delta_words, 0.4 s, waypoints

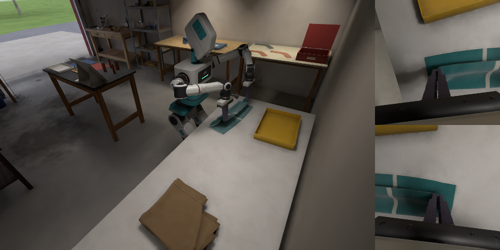R 234 782 1080, 7 100 -5, -70 1 -71, 7. L 463 783 1347, 6 100 -4, -61 0 -79, 4. Base. Camera 872, -3 61 79, 100 5 0

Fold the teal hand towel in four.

R right 17 down 35 near 16 tipaway 1 cw 1 tipleft 2 close 7 L right 20 down 36 near 19 tipaway 1 cw 1 tipleft 1 close 4 B500500500
